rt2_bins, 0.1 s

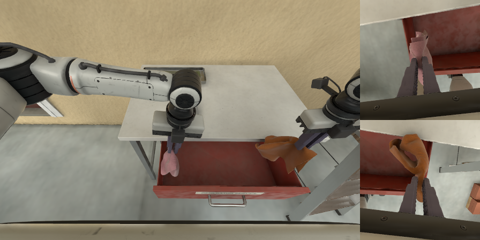R 364 -411 914, 1 -17 -99, -1 -99 17, 12. L 358 25 896, 0 14 -99, 0 -99 -14, 10. Base. Head 0 52. Camera 145 0 1329, 62 0 -79, 0 -100 0

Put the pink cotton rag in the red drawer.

0 128 129 132 128 128 128 242 127 126 123 128 128 128 244 128 128 128 128 128
